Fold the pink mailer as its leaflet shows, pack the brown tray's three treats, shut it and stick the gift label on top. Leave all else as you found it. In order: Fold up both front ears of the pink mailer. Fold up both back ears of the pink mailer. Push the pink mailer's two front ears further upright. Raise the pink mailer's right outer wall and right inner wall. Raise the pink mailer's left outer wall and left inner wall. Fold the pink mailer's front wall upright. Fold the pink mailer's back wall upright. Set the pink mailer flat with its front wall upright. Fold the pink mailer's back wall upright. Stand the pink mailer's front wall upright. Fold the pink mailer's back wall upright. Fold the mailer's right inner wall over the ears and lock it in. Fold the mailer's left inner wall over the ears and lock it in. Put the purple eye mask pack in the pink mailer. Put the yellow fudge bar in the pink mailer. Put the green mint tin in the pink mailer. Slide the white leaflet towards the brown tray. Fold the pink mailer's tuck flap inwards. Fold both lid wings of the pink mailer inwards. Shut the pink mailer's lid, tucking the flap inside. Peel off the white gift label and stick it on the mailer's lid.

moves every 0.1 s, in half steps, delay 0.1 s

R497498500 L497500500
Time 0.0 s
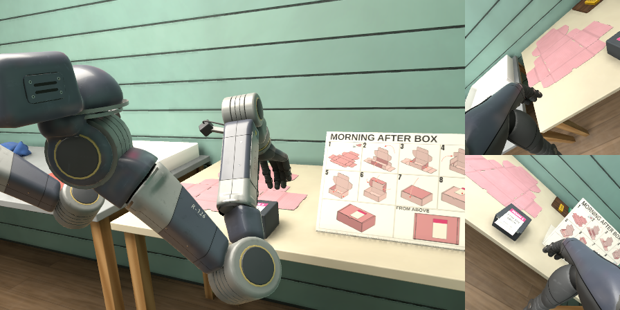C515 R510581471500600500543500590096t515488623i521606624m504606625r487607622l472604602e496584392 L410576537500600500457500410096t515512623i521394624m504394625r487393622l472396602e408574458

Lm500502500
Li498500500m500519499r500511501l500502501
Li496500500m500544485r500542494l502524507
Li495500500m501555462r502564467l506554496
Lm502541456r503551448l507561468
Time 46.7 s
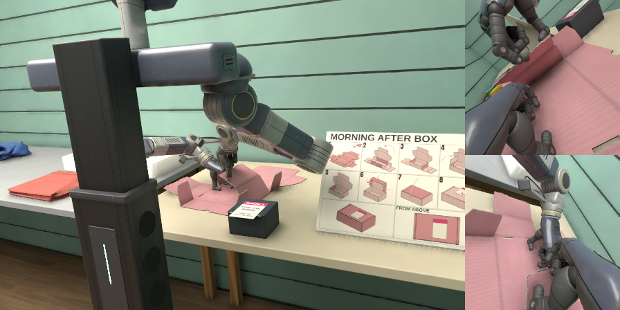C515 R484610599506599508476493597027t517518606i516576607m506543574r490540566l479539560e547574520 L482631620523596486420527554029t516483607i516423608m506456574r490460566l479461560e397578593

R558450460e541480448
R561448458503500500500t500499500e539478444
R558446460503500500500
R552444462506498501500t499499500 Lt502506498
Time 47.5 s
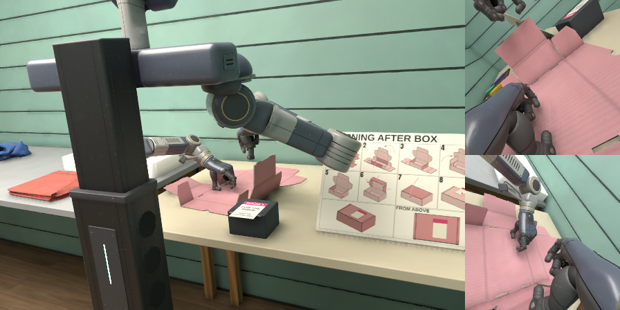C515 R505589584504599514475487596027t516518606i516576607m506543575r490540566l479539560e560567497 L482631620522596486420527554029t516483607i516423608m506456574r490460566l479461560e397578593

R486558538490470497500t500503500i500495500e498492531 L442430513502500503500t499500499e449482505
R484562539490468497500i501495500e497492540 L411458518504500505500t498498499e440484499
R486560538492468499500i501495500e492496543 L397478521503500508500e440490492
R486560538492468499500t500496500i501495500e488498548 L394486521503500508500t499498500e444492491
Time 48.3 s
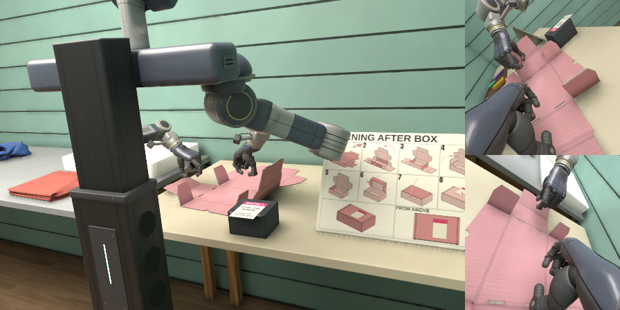C515 R501613600503600502435501576019t516519606i518563608m506543575r490540566l479539560e557565513 L447618628515598491418517555029t516483607i516423608m506456574r490460566l479461560e374574590

R487560537490470497500i501495500 L404538521503500508500e472494489
R488556534492472499500i501495500 L415546516505502506500e478494491
R493534520496482498500i501495500 L448530511
Ri500495500 L484510502
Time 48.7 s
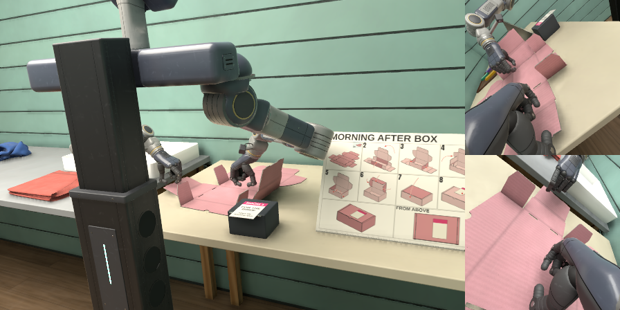C515 R498626608505600496419506559017t516519607i519558608m506543575r490540566l479539560e549567526 L426626633510599494418512556029t516483607i516423608m506456574r490460566l479461560e367574587

Ri500495499
Rt500505499i500496497m500500499r500500499l500500499
Rt500503500i500497500m500501500r500501500l501500500
Rt501505500
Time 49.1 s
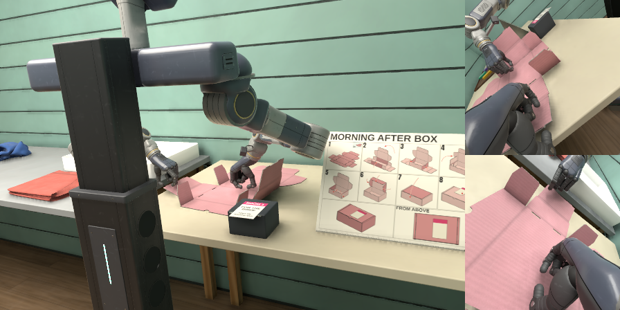C515 R498627609506600496418507557013t516520606i519552607m506543574r490540566l479539559e548567527 L424627633509599494418511556029t516483607i516423608m506456574r490460566l479461560e367574586

R502500499t501504500i500499501
Rt501505500
Rt500505500
R500500497t500505500
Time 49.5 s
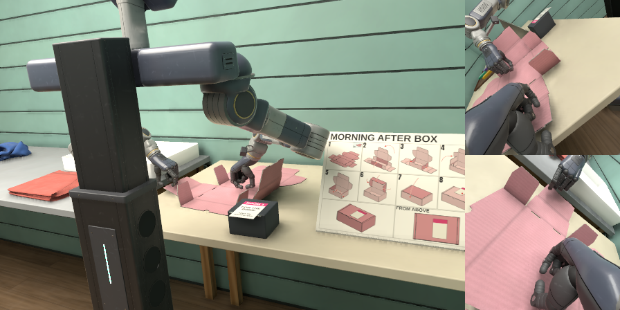C515 R499628609506600496418507557007t517526606i519551608m506544574r490541566l479539560e548567527 L424627633509599494418511556029t516483607i516423608m506456574r490460566l479461560e367574587

Rt500505500r500499500
Rt500505500
R500508497t500505500 L500508497
R500526497t500505500 L502526493
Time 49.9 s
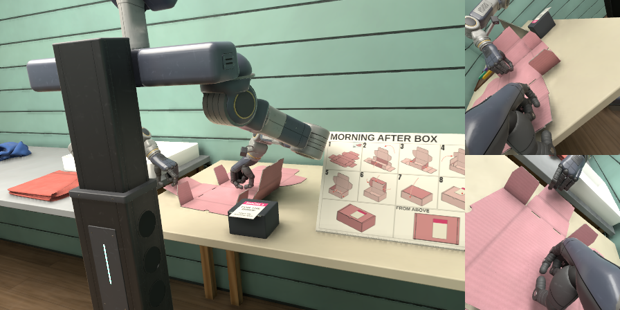C515 R499628609506600496418507557000t517532607i519551608m506544574r490540566l479539560e548567527 L424627633509599494418511556029t516483607i516423608m506456574r490460566l479461560e367574587

R499540496t500505500 L512528486
R499544496t500505500 L526510478
R500532497t500505500 L532476476
L531440478
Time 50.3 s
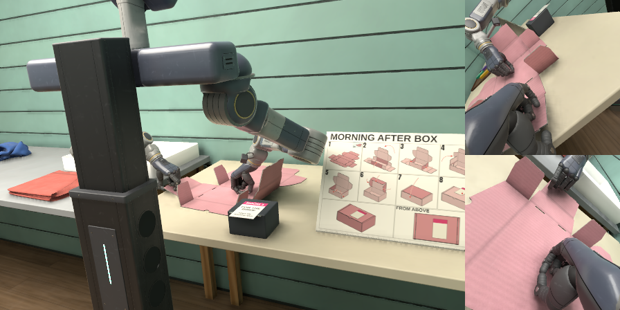C515 R498634609505600496418506557000t517538606i520550606m506544574r490540566l479539560e546570527 L427632631509599494418511557029t516483607i516423608m506456574r490460566l479461560e368576585

R501524494 L533420481e489484508
L539418476498500501500e491482512
R501524494 L549424469e498486511
L557430463e505490511
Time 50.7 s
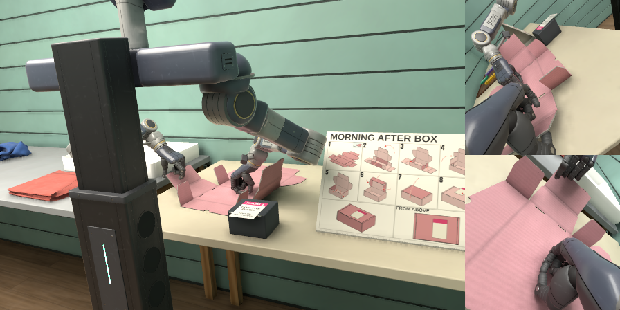C515 R498634609505600497418506557000t517538606i520550606m506544574r490540566l479539560e546570527 L434617626508599494418510556029t516483607i516423608m506456574r490460566l479461560e366574586

Rt500500501 L564440458e512494513
Rt501503498i500499500m500500499r500501499l500500499 L569454452t499500499e518498514
Rt501507496i501495498m500500497r500500497l500500497e498500504 L575468450500500500500e525500514
Rt501510495i501493497 L578480448501500502500e532500516
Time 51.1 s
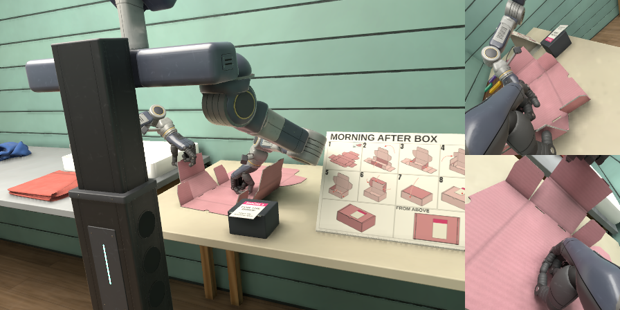C515 R498634609505600497418506557000t517538605i520549605m506544574r490540566l479539559e546571527 L448604617508599494418510556029t516483607i516423608m506456574r490460566l479461560e369572589

Rt501510496m500500497r500500497 L580494444504500505500e537500517
Rm500500497r500500497l501500498 L580508444506500508500e543502518
Rm500500497r500500497l501501498 L577522446506500508500e547504517
Rm500500497r500500497l501501498 L572532450505500506500e549506513
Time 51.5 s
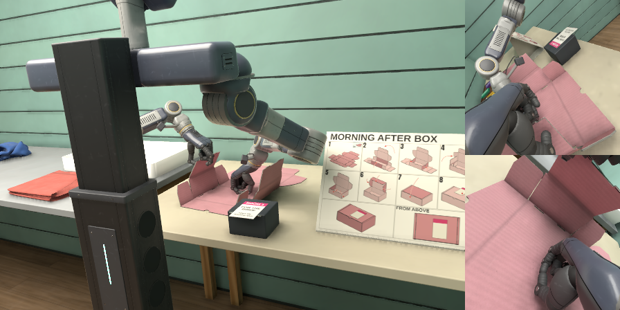C515 R498634610504600497418505557000t518538605i520549605m506544570r490540562l479539556e546570527 L465602605504600497418505557029t516483607i516423608m506456574r490460566l479461560e377572593

Rm500500497r500500497l500500498 L564540455504500505500e545508507
Rm500500497l500500498 L553542464t501500500
Rm500500497r500501497l500500498 L535532474
Rm500500497l500501498 L516516488
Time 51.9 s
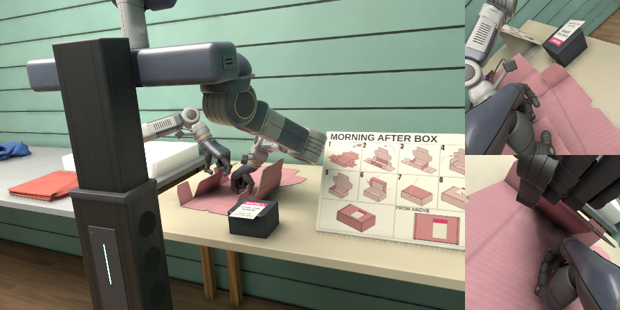C515 R498634609504600497418505557000t518538605i520549605m506544566r491540559l479540553e546570527 L479611595500600499418500557029t516483607i516423608m506456574r490460566l479461560e388575594

hold
Rm500501498r499501499
Rl500501499
Rr499501499
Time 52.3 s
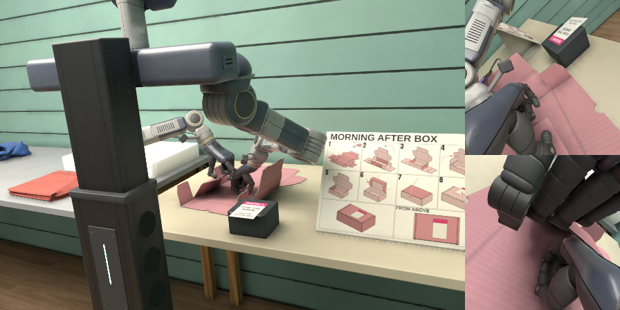C515 R498634609504600497418505557000t518538605i520549605m506545563r490541557l479541551e546570527 L481612594500600500418500557028t516483607i516423608m506456574r490460566l479461560e388575594

Rr500502499 L494496502501500502500
L475478516
L452460533500500500500
L442450540
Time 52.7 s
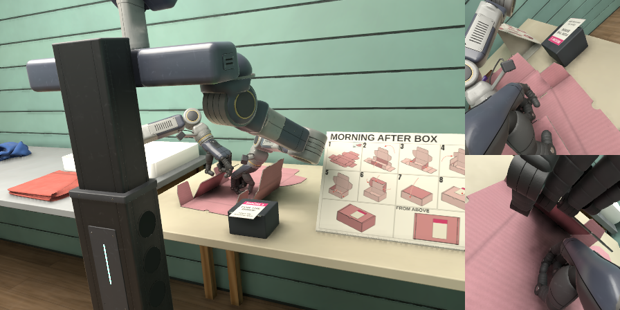C515 R498634609504600497418505557000t518538605i520549605m506545563r490543556l478542551e546570527 L475607598500600500418500557029t516483607i516423608m506456574r490460566l479461560e384573594

L441448541499500498500t499500500
L444446539498500497500e464474504
L444444536496500495500e465472506
L446440535495500494500
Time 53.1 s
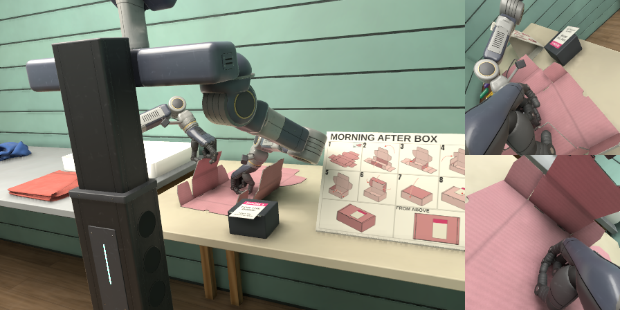C515 R498634609504600497418505557000t518538605i520549605m506545563r490543556l478542551e546570527 L464597605502600499417502556029t516483607i516423608m506456574r490460566l479461560e378570594

R502516489 L452444533494498495500t500504504i499496504
R501480492 L477474512495488504500t500508511i499488515
R502438489 L503506490498476514500t500515516i499481516
R500406483t501503499i500499498m500499503r500499502l500499501e531458495 L515518479499470518500t500522513i501481511
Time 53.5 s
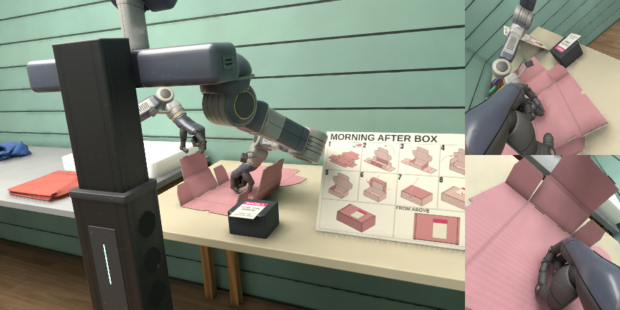C515 R498628609505600496418507557000t517540605i520549606m506545563r490543556l478542551e548568527 L457590610501600496413503548044t516491618i514410622m506456574r490460566l479461560e372567594

R498402467503500498500t500494501i498510501m500499506r500499503l501498506e535458484 L514518475500468517500t499520506i501488503
R497418442505498496500t499486502i497518502m500498508r500498508l501498505e538470464 L512520476499468516500t500513500i500492499
R495436422505500496500t499486502m500499508r500499505l500499504e538482447 L515522479499468516500i500496499
R494454410505500496500t500490501i498511501m500500506e535490437 L515522479499468518500t500502499
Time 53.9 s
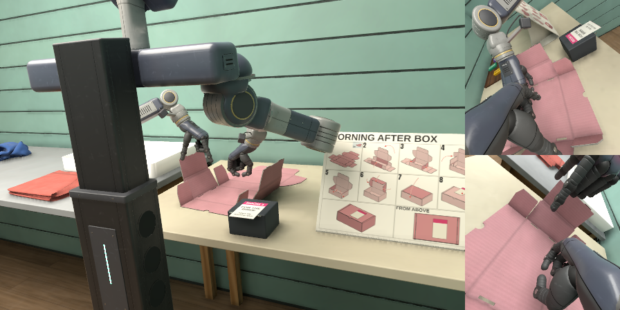C515 R498612600507600499418507557007t517531606i518562608m506543570r490541561l479539556e554562522 L459594606491599494405493529070t515511623i515396624m506456574r490460566l479461560e372567594

R493468403505500496500t500496500r500500502l500500502e531496430 L513520481499470518500
R493484399506500495500e523504423 L513520481499470516500
R491496397506500495500r500500502e517508418 L513520481499468516500
R491508397506500495500r500500502l500500502e510512413 L513520481500468517500
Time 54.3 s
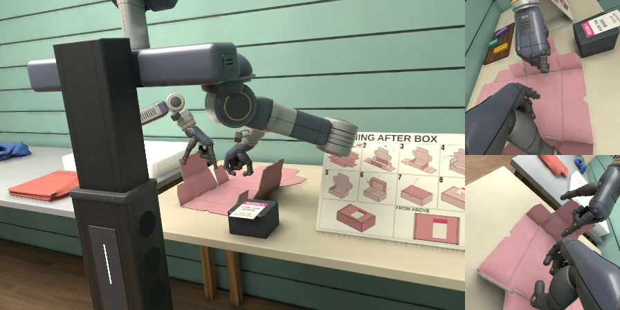C515 R497606579511599504418506557017t517525607i517569608m506543574r490541564l478539558e561561506 L462598602480597489402480506072t515512623i515394624m506456574r490460566l479461560e375566596

R492514404505498494500 L513522481500470517500
R495510442r500499501 L513520481499470516500
R496504481500500500500 L511520482497468517500e525492511
L510522483499468518500
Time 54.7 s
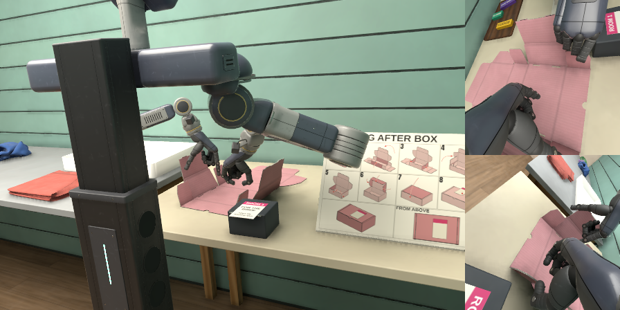C515 R496608563514599508418507557017t517525607i517569608m506543574r490540566l478539559e563563490 L465603597471594483407468484072t515512623i515394624m506456574r490460566l479461560e379566598

R500500500 L510522483500468517500
L511520482499468516500
L510520480497470517500
L510522480499470518500
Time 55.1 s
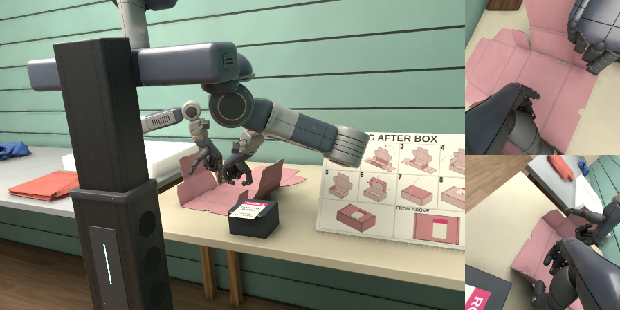C515 R496608563513599507418507557017t517525607i517569608m506543574r490540566l478539560e563563489 L467608593463589472420454461072t515512623i515394624m506456574r490460566l479461560e388565600

L511522482500468517500
L511522482499468516500
L510520483499472516500e535500504
L505512489500482510500
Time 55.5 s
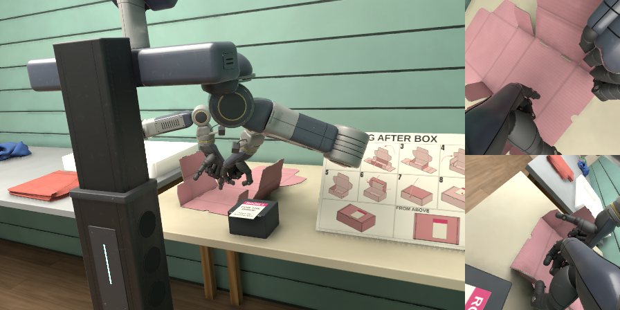C515 R496608563513599507418507557017t517525607i517569608m506543574r490540566l478539560e563563489 L470613589460583462438445445072t515512623i515394624m506456574r490460566l479461560e396566601

hold
L499498498
hold
hold
hold
